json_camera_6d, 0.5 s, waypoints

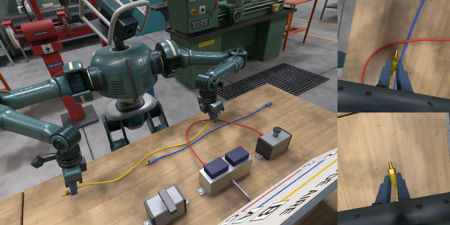R -320 256 684, -13 87 47, -52 -47 72, 13. L 201 27 909, 31 67 67, 52 48 -71, 13. Base. Camera 632, -9 -80 -59
{"right": {"position": [-0.320, 0.256, 0.684], "rotation": [-0.845, 0.154, -0.513, -0.520, -0.467, 0.716], "gripper": 0.013}, "left": {"position": [0.201, 0.027, 0.909], "rotation": [0.798, -0.567, 0.203, 0.519, 0.475, -0.710], "gripper": 0.013}, "base": [0.000, 0.000, 0.000]}

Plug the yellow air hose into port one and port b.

{"right": {"position": [-0.235, 0.192, 0.647], "rotation": [-0.462, 0.333, -0.822, -0.886, -0.206, 0.415], "gripper": 0.000}, "left": {"position": [0.190, 0.007, 0.826], "rotation": [0.939, -0.260, -0.227, -0.026, 0.604, -0.797], "gripper": 0.000}, "base": [0.000, 0.000, 0.000]}
